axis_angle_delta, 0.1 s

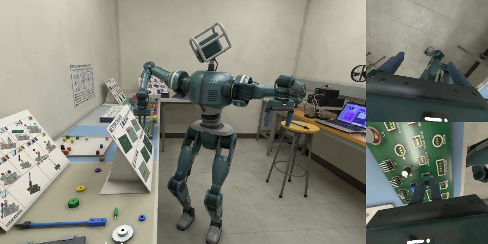R 202 -406 63, 1 0 -100, -58 81 0, 17. L 162 426 224, 0 -1 -100, 66 -75 1, 110. Base. Camera 1215 481 500, -84 -47 -29, -50 87 5

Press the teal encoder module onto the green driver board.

right position: 0.0 0.0 -0.6; rotation: -0.57 0.82 -0.01 0.5; gripper: 0.9
base: 0.0 0.0 0.0
